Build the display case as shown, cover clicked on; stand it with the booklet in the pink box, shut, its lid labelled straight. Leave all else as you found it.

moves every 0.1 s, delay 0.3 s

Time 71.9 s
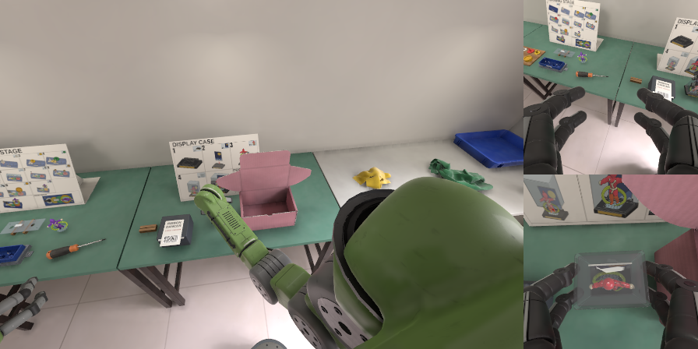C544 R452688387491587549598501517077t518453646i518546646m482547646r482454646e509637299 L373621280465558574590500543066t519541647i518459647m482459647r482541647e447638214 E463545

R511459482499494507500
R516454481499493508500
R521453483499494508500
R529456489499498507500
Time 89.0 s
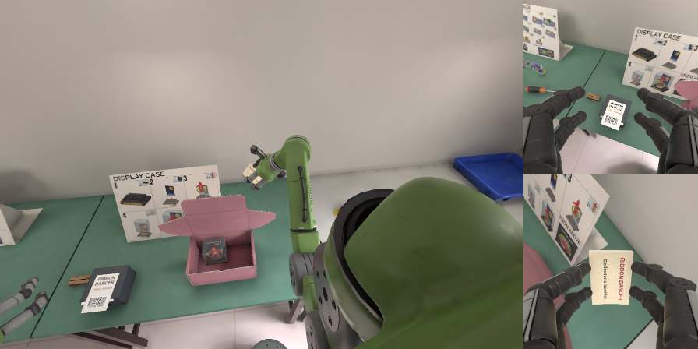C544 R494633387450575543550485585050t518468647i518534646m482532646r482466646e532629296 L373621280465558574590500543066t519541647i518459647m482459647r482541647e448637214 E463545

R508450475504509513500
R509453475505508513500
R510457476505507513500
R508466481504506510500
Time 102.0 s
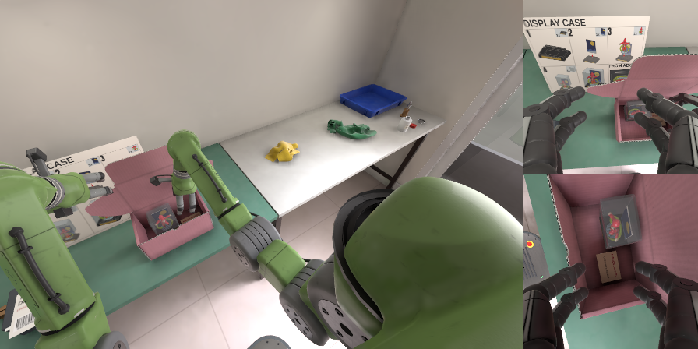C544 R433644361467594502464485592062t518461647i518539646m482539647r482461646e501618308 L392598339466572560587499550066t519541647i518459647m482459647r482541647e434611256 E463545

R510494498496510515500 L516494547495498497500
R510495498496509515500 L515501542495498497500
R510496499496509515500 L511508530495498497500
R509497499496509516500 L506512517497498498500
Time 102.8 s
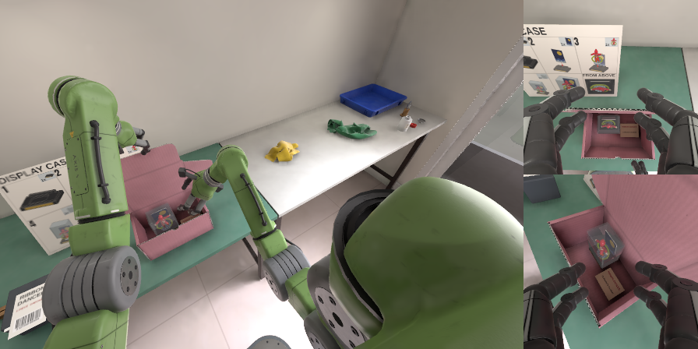C544 R439639360429570508499487599062t518461647i518539646m482539647r482461646e518631296 L402596369469582547584501555066t519541647i518459647m482459647r482541647e438588278 E463545

R503506500497508516500
R501507499497507514500
R501506499497505511500
R501504499498504508500
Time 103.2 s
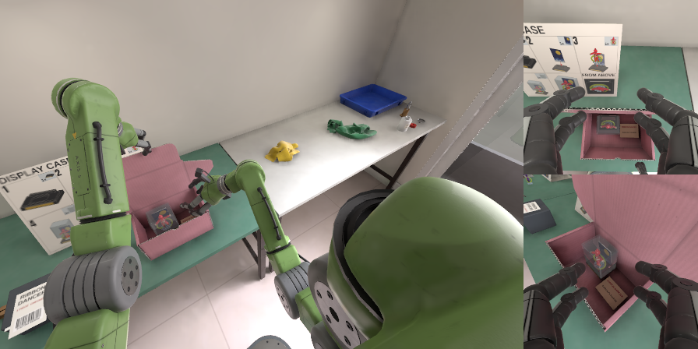C544 R441640362416553514514495599062t518461647i518539646m482539647r482461646e525637288 L402596370469582547584500555066t519541647i518459647m482459647r482541647e438589278 E463545

R500501499500502505500
hold
hold
hold
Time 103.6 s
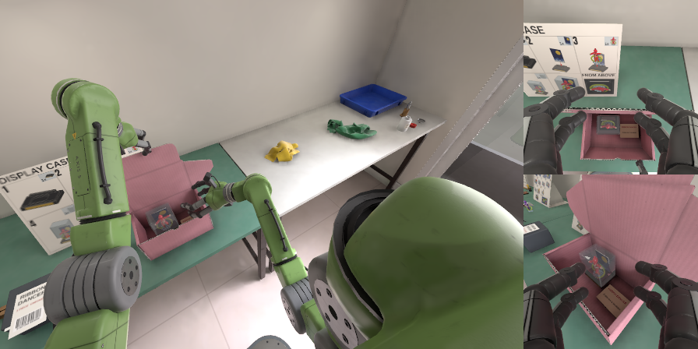C544 R442642362411542518520500598062t518461647i518539646m482539647r482461646e528639284 L402597370469582548584500555066t519541647i518459647m482459647r482541647e438589278 E463545

hold
hold
R499500498
hold
R500499498
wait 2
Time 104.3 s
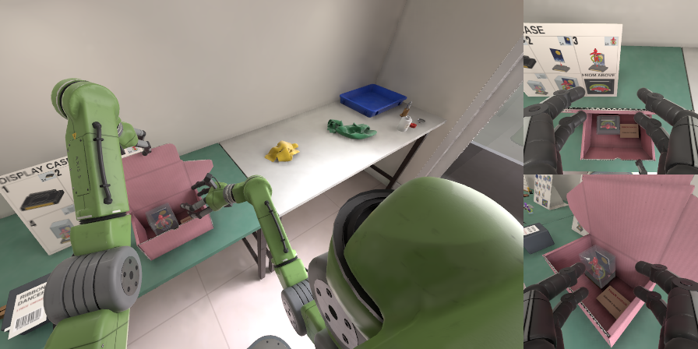C544 R441642362411542518520500598062t518461647i518539646m482539647r482461646e528640283 L402597370469582548584500555066t519541647i518459647m482459647r482541647e438589278 E463545

R500503499500501500500 L499504498
R500508499 L499508497
R500510498 L499510497500500499500
R500510498 L499510498
R500509499 L500510498e499509499
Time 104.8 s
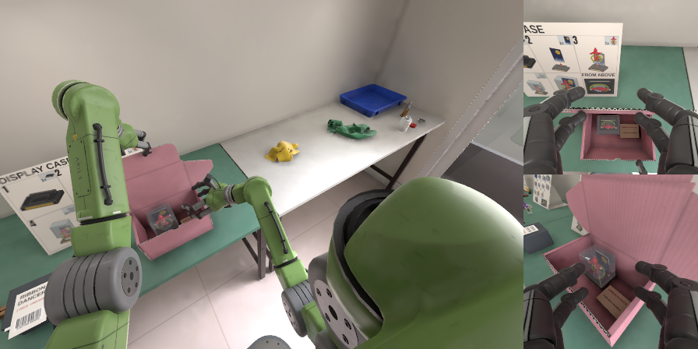C544 R441644362411542519521500598062t518461647i518539646m482539647r482461646e528640283 L402599369469582547584500555066t519541647i518459647m482459647r482541647e438590278 E463545

R500507499e499504502 L501510497e500511500
R500506499 L501509498
R500505499 L500506498
L501505497503500502500
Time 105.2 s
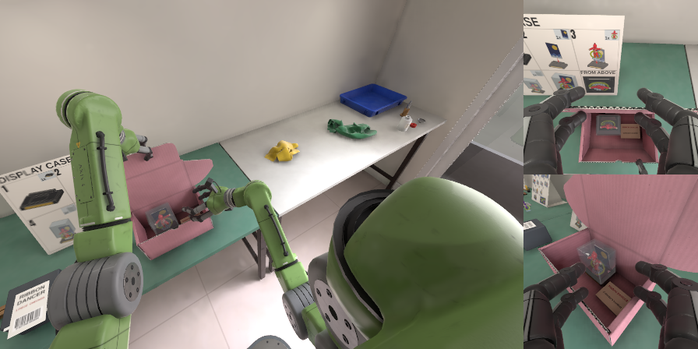C544 R441647362411542519521500598062t518461647i518539646m482539646r482461646e528640282 L402602369469583547584500555066t519541647i518459647m482459647r482541647e438593277 E463545

R500505499 L502504495506500504500
R500505499 L504504493510500507500
L505504491513500509500
L505505490515500510500m500500499
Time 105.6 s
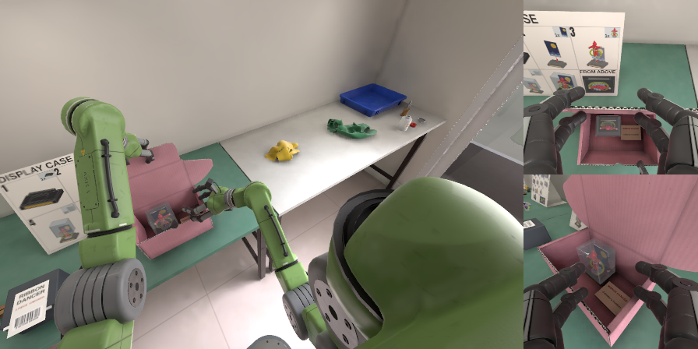C544 R441647362411541519521499598062t518461647i518539646m482539646r482461646e528640282 L402604369467579551584499555066t519541647i518459647m482459647r482541647e439598275 E463545

Rm500501501 L505506490516500510500
L505506491517500511500
L505507491517500511500t499500500
L505508491516499511500
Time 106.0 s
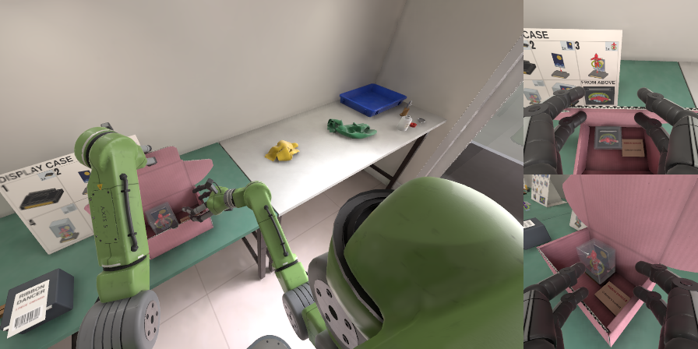C544 R441647362411541519521499598062t518461647i518539646m482539646r482461646e528641283 L405604365457562566584500555066t519541647i518459647m482459646r482541647e443614265 E463545

L505509492516499510500
L504510492516499510500m500500501
Rm500502500 L504511492515500510500
L505512491511500507500
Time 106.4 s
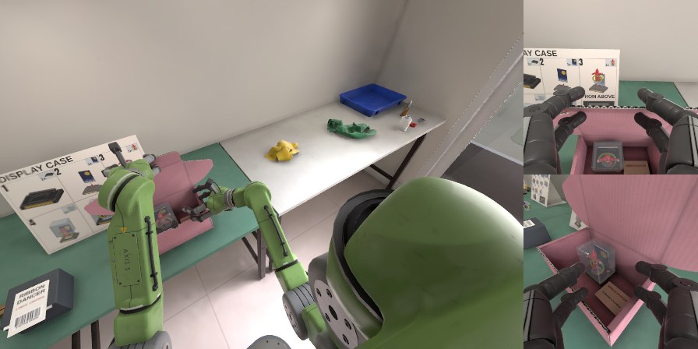C544 R441647362411541519521499598062t518461647i518539646m482539647r482461646e528641283 L407606362450537578584500554066t518541647i518459647m482459646r482541647e448628252 E463545

L506515490507499504500r500499500
Rm500502501 L505519491
L505521492501500501500
L504522493t500499500
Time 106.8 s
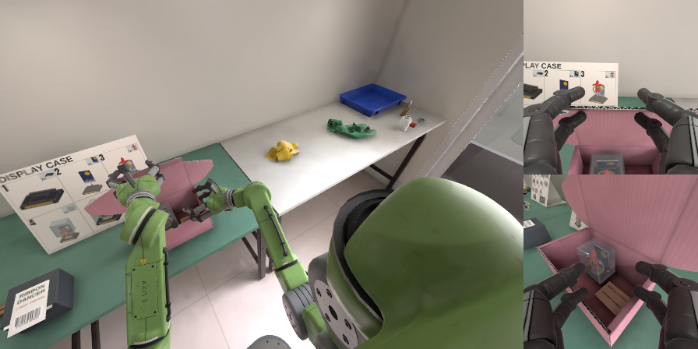C544 R441647362411541519521499598062t518461647i518539646m482539646r482461646e528641283 L409609358446519582584499555066t518541647i518459647m482459647r482541647e451637241 E463545

L503523494
L501522496
L501523498
R500505499498500499500 L500521500
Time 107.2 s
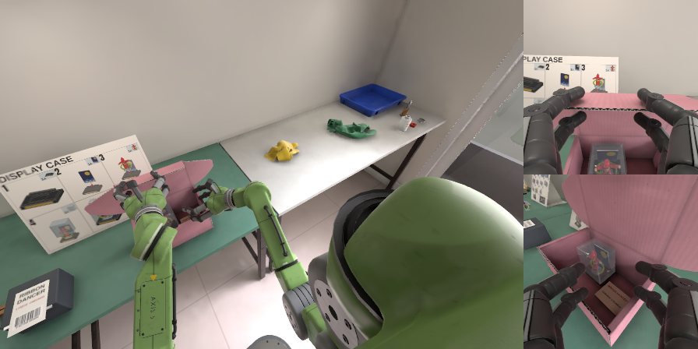C544 R441647362411541519521499598062t518461647i518539646m482539647r482461646e528641283 L411617355446517583584499555066t518541647i518459647m482459647r482541647e452640235 E463545

Rm500502500 L499520502
L498515502
Li500501500r500501500
hold
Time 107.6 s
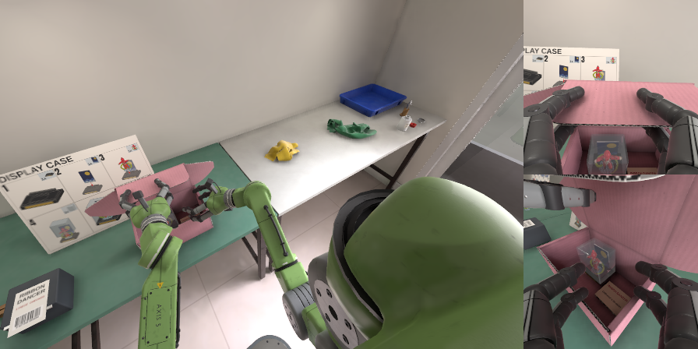C544 R441647362411542519521499598062t518461647i518539646m482539647r482461646e528640283 L412624355446517583584500555066t518540647i518459647m482459647r482540647e453642232 E463545

R500505500 Lt500501500
Rt500503500i500497500m500498500r500503500 L499505500t500497500i500503500m500503500r500497500
R500501500t500505500i500492500m500492500r500508500 L500498500t500492500i500508500m500508500r500491500
R500496500t500505500i500490500m500490500r500505500 L500488500t500495500i500504500m500504500r500496500
R500490500t500505500i500495500m500495500r500505500 L499479502t500484497i500524496m500523495r500477495
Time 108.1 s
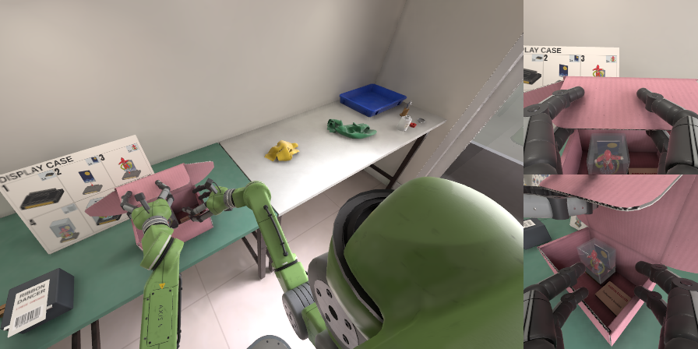C544 R441647362411542519521499598062t518461647i518539646m482540647r482461646e528640283 L411625355446516583584500555066t518540647i518459646m482459647r482541647e452642232 E463545

R502485501500500500500t500505500i500496500m500495500r500505500 L498473502t500470490i500545484m500543484r500458484
R509479507503497498500t500501500i500499500m500499500r500501500 L500472498t500460482i500555471m500554471r500447471
R517473514507494496500t500509498i500486497m500485497r500513498 L503472493t500471486i500539478m500537479r500463479
R524468523509491494500t500502500i500499500m500498500r500502500 L505476487498502501500t500493498i500509498m500514495r500486495
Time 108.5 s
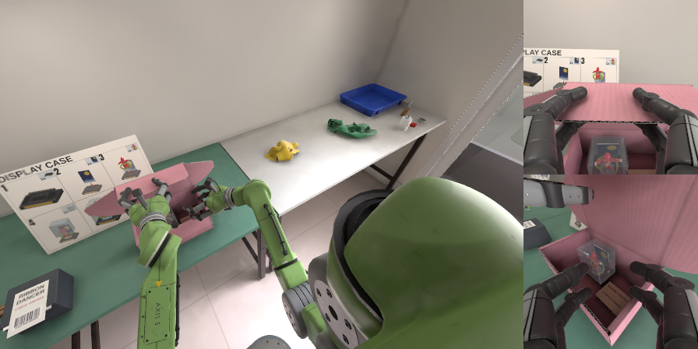C544 R441644362411542519521500598048t518467647i518531647m482532647r482467646e528639283 L411618355446517583584500555041t519529645i518471645m482473645r482527645e453640234 E463545

R527465529509489492500t500508498i500490498m500490498r500510498 L506480482496505502500t500516508i500477512m500480510r500519510
R528464533509489491500t500498501i500505501m500505501r500496501 L501484481494508502500t500520507i500472511m500476509r500524509
R522471528506491492500i500504501 L497488486493509502500
R510485514 L498494493
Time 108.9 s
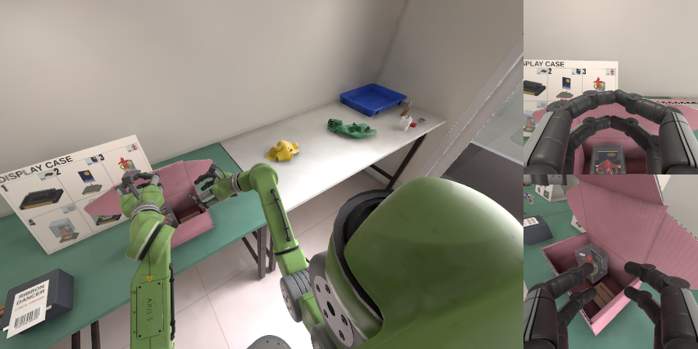C544 R449633370413546514510489599036t518473646i518525646m482525646r482474646e526633296 L413608351448519583585502553000t519509640i518499636m482495639r482505638e452638234 E463545

R502497503501499499500
L500500498500500500500
R500499498 L500499498
R500499499
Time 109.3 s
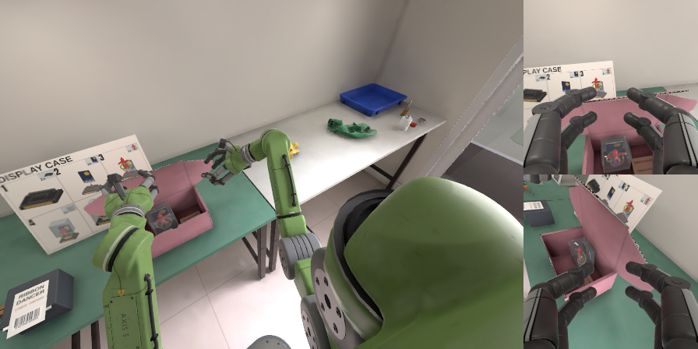C544 R456624379416553509499482598041t518471647i518528646m482528646r482471646e525627307 L413604347455524586589507544040t519528647i518472646m482472647r482528646e451637233 E463545

R505490515502495496500 L497495493496505502500
R511478537505489490500 L493489486491513504500
R504480544506486488500 L489487484489516505500
R490494536505487488500 L486489485489516504500
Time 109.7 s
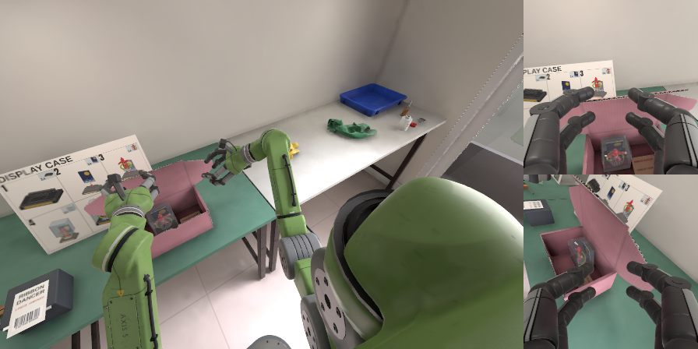C544 R457624380416553508498481598041t518471647i518528647m482529646r482471646e525625311 L413604347456524587590508543042t519529646i518471646m482471647r482529646e451636233 E463545

R483503524504489490500 L481492486489515503500
R484506514504493493500 L476493486490515503500
R489505505503496496500 L472495487490516502500
L469496489490516502500
